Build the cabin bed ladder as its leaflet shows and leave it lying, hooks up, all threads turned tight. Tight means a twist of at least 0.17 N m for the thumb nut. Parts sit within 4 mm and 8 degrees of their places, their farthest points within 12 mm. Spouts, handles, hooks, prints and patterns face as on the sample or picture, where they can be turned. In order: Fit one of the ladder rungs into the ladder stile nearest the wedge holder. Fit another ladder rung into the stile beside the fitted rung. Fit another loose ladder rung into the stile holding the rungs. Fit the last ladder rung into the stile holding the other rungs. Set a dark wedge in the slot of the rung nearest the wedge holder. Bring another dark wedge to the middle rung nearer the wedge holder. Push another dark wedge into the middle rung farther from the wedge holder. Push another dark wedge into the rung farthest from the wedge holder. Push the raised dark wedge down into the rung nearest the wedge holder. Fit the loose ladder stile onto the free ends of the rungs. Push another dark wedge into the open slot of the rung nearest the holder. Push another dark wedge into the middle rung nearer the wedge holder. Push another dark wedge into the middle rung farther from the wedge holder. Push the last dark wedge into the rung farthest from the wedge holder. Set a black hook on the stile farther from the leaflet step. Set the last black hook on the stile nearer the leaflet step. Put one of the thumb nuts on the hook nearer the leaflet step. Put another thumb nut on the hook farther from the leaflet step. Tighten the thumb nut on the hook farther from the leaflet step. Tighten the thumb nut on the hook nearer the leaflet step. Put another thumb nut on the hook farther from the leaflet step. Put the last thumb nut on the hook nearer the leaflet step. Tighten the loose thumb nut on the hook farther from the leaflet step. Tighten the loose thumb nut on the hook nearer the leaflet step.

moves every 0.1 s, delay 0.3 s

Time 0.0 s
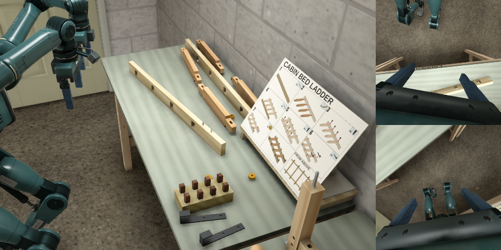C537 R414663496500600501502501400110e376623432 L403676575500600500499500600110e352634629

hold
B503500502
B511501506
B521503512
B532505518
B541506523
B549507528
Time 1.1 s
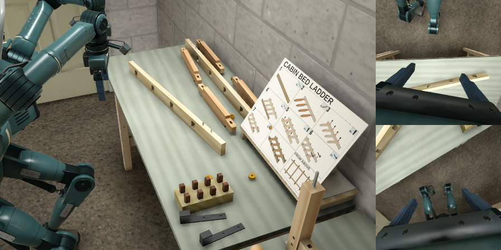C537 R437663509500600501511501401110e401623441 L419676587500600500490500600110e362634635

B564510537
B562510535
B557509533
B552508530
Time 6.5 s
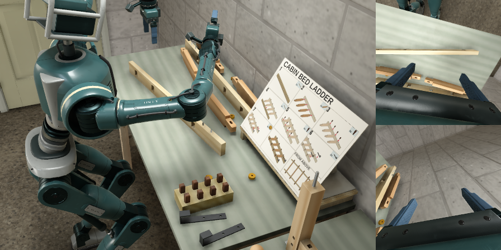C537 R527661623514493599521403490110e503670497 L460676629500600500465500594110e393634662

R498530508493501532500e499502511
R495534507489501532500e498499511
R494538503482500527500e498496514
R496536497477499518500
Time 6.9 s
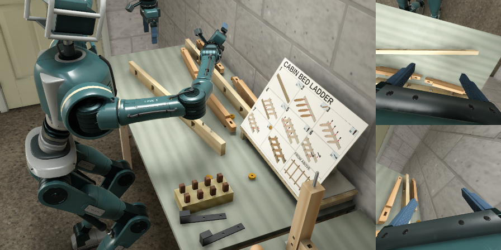C537 R529673627516508598561421496110e503672500 L460676629500600500465500594110e393634662

R500530489476498508500
R504526483476498502500
R506522480476499500500e497491509
R506519477477500500500e497492508
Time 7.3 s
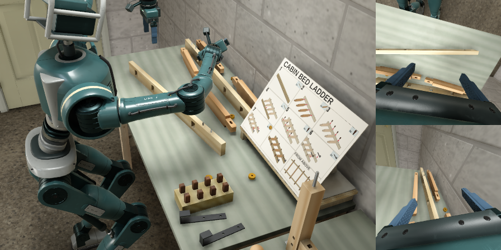C537 R527688628508538592587452512110e502670505 L460676629500600500465500594110e393634662

R506515474478500501500e497491507
R506512473478501501500e496492507
R505509472479501501500e497494509
R504506472481502501500
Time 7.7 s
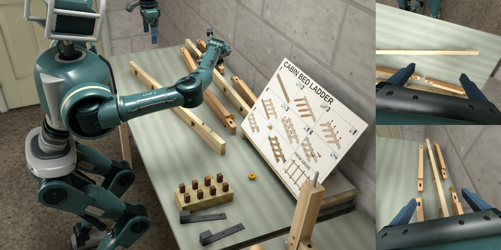C537 R529699620505568573588462529110e501666509 L460676629500600500465500594110e393634662

R503504472482502501500
R503502472483502502500
R502499474484502502500e497496507
R501498476485502502500e497499507
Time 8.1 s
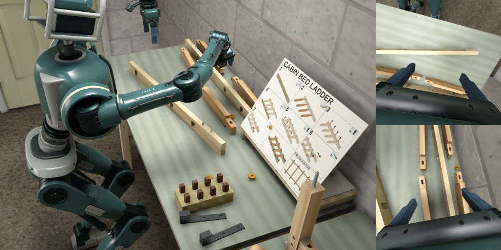C537 R531703607505587549589474538110e500663512 L460676629500600500465500594110e393634662

R500497477487503502500
R500496479488503502500
R500496481489502502500
R499496484491501501500
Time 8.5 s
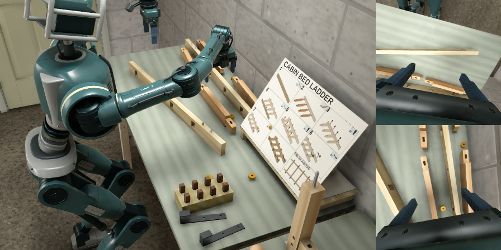C537 R532703595503597526591487540110e498661514 L460676629500600500465500594110e393634662

R499496486492502501500
R499496488493502501500
R499496491495501501500
R499497493496501501500
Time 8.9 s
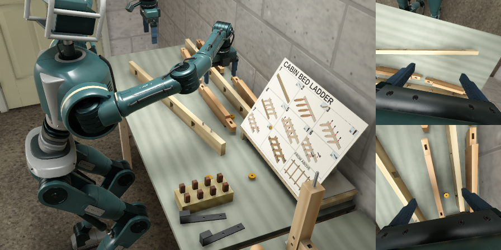C537 R532701587501600509592495538110e497658516 L460676629500600500465500594110e393634662

R499499495
R500500498499500500500
hold
hold
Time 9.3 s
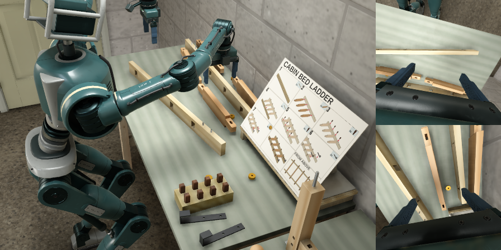C537 R531699582500600501593500536110e497657517 L460676629500600500465500594110e393634662

R499509500500500500460
R499518500500500500460
R500525500500500500460
R500527500500500500460
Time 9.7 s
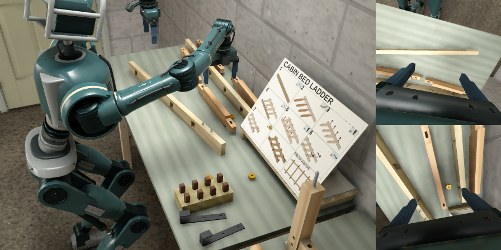C537 R531699582500600500593500536110e497657516 L460676629500600500465500594110e393634662

R499529499500500500460
R500528499500500500464
R500524500
R499519500
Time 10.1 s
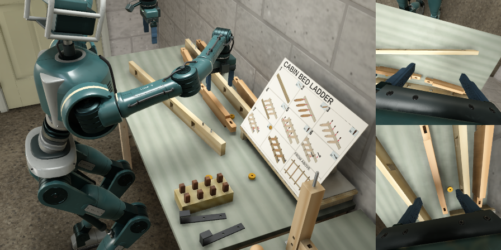C537 R531709582500600500593500536079e498662515 L460676629500600500465500594110e393634662

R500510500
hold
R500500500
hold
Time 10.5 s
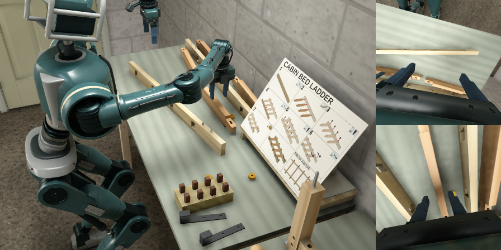C537 R531720582500600500593500536043e500667514 L460676629500600500465500594110e393634662

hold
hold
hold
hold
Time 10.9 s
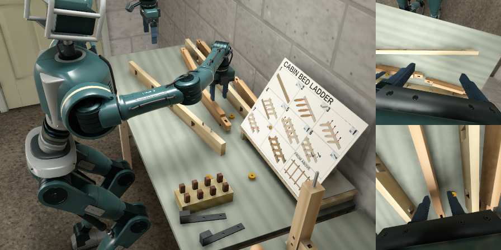C537 R531721582500600500593500536043e500668514 L460676629500600500465500594110e393634662

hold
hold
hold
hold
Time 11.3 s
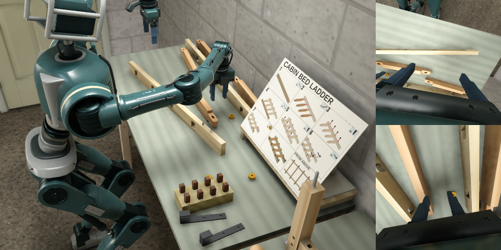C537 R531721582500600500593500536043e500668514 L460676629500600500465500594110e393634662

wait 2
R496494502
R491488505
R481489510
R472494515
R469500517
R471505516501499500500
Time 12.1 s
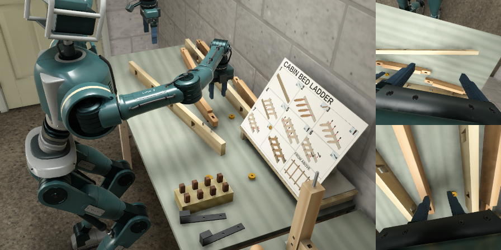C537 R529718583500600500593500536043e500666514 L460676629500600500465500594110e393634662

R480510511
R490511506
R496508502
hold
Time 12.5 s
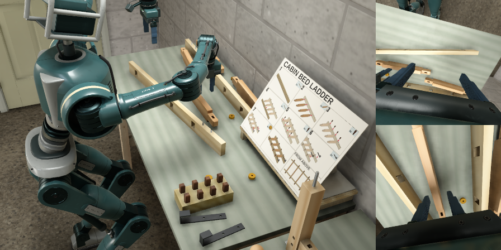C537 R516717589500600500593500537043e499666517 L460676629500600500465500594110e393634662

hold
hold
hold
R497508508
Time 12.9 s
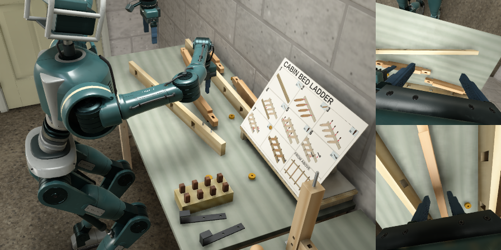C537 R514721591500600501593500537043e499668517 L460676629500600500465500594110e393634662

R494516516
R494523515e495510516
R497526508e497509510
R498525503
R499521501500500500500
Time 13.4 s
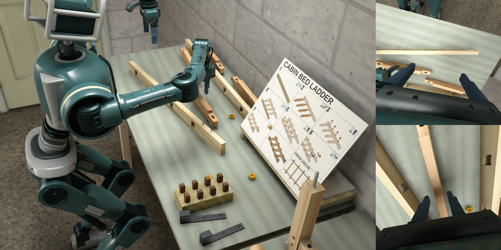C537 R512724594500600501593500537043e497670521 L460676629500600500465500594110e393634662

R500511500
hold
R500500500
R500500500500500500460
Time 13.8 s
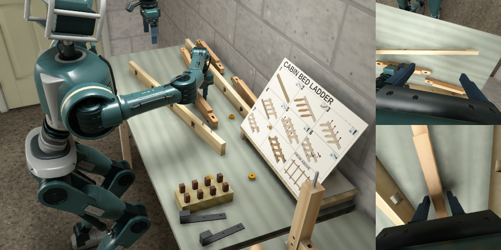C537 R511735597500600500593500537043e496674523 L460676629500600500465500594110e393634662

R500500500500500500460
R500500500500500500460
R500500500500500500467
hold
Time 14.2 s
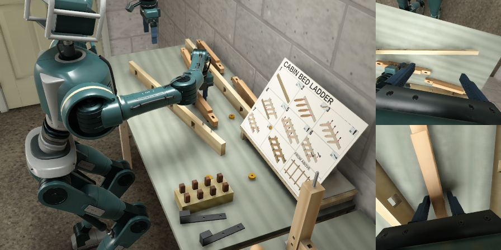C537 R511736597500600500593500537037e496675523 L460676629500600500465500594110e393634662

hold
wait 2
R500492500
R500482500
R500470500
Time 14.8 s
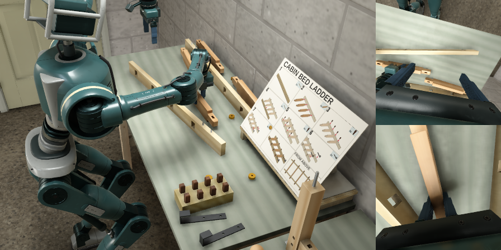C537 R511736597500600500593500537023e496675523 L460676629500600500465500594110e393634662

R500462500
R500459500
R500462500
R500471500e497484502
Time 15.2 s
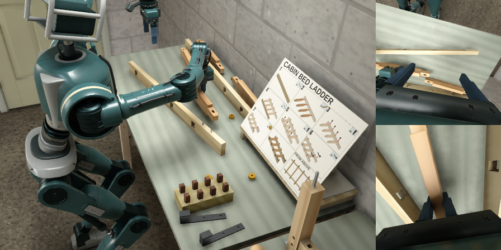C537 R511726597500600500593500537023e496671523 L460676629500600500465500594110e393634662

R500480500e497487502
R500490500
hold
hold
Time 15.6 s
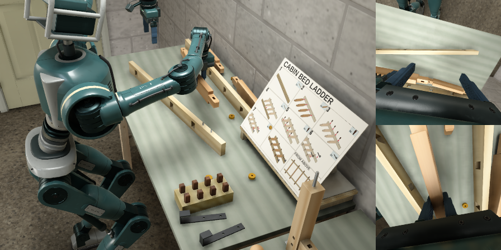C537 R511712597500600500593500537023e495664524 L460676629500600500465500594110e393634662

hold
B496498500
B484493500
B470487500
B460483500
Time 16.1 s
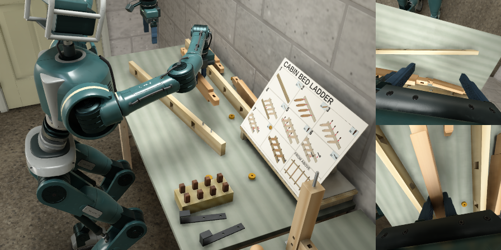C537 R511710597500600500593500537023e495662524 L460676629500600500465500594110e393634662

B457482500
B460483500
B471488500
B487494500
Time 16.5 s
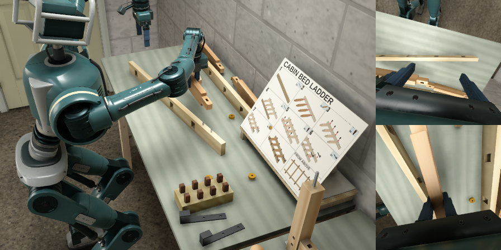C537 R502710588500600500593500537023e486662515 L451676620500600500465500594110e384634653

hold
hold
hold
hold
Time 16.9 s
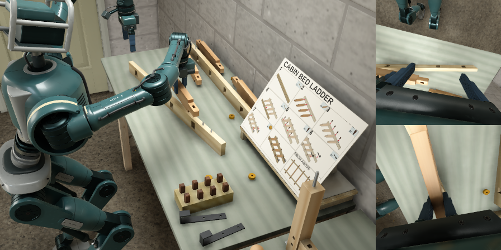C537 R492710578500600501593500537023e476662505 L440675610500600500465500594110e374634643

hold
R496499493500505500500 L506504495500508500465
R492499485500511500500 L513508489500517500500
R489499477500518500500 L521512483500525500500
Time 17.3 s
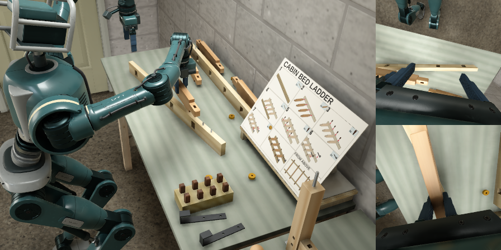C537 R493710578500600500593500537023e476662506 L441676610500600500465500594110e375634644

R485499472500522501500 L526515480500531499500
R483499469500524501500 L527516478500534499500e530500491
R482499468500525500500 L527516477500535499500e531500489
R482500468499525500500 L527517477499535499500e532504489
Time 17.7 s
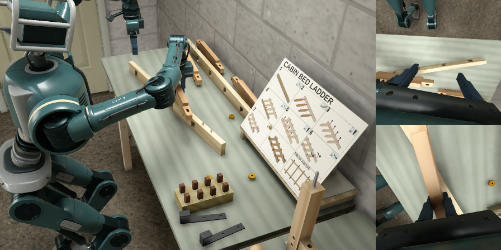C537 R489711571500600500599500517023e480661495 L448680605500600500495500600086e385634642

R482499468499525501500e503493469 L528517477499535499500
R483499468500524501500e501492470 L528516478500534499500
R483499468500524501500 L527516477500534499500
R482500468499525500500 L527517477499535499500
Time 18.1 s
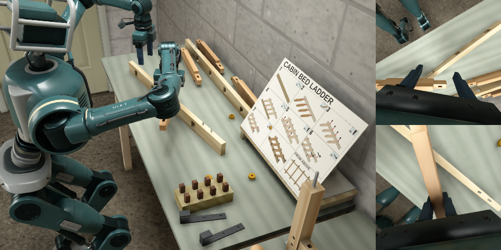C537 R482711559501600500599499483023e482660484 L459686596501600499541501591075e395635638

R482500469499525500500 L528517477499535499500
R483500469500525501500 L527516477500535499500e530512481
R484502469500524501500 L527516477500535500500e528511479
R486515474500520500500 L527517478499535500500e527514478
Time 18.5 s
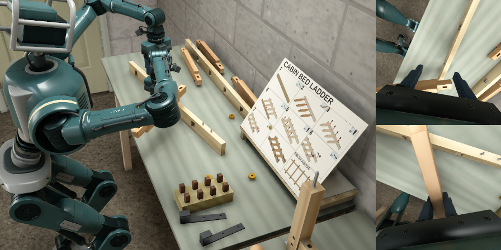C537 R474711544500600500585500448023e483657470 L471694586501600498582501558075e410640632

R489527481500515500500 L527517478499535499500e526516477
R493527489499508501500 L527517478499534499500e525517475
R497519496499503501500 L527516477500534500500e524517471
R500510499500501500500 L527517478500535500500e522518469
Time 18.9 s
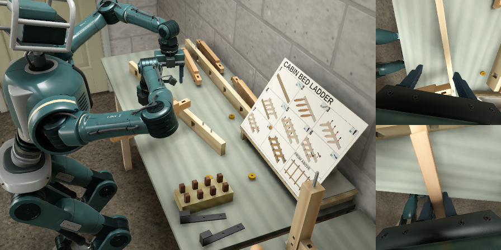C537 R467714531501600501561500421023e481657458 L483701575499600497600501507075e423646623

R500503500 L527517477499535499500e521519467
L527517478499534499500e519519464
L525517479500533500500e517519460
L519518485500525500500e512517468
